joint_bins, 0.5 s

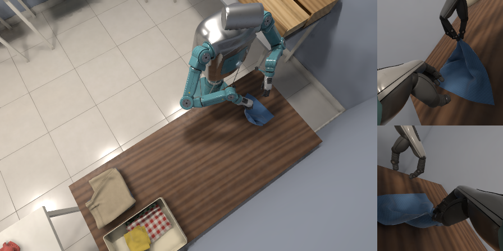R joints 38 45 -51 130 30 -59 33, 443 -92 140, 20 19 -96, 77 58 27, 0, tips 15 36 125, 21 48 125, 6 48 125. L joints 33 34 -47 133 23 -83 35, 410 88 122, 7 -5 -100, -87 48 -9, 37, tips 14 -20 124, 22 -73 126, 4 -73 126. Torso joints 305. Base. Camera 650 -747 1487, -24 17 -96, 57 82 0

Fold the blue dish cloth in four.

106 144 127 121 116 168 118 0 128 128 128 128 128 128 128 128 128 112 106 103 121 84 115 146 97 129 127 129 128 128 127 128 128 128 128 128 128 128
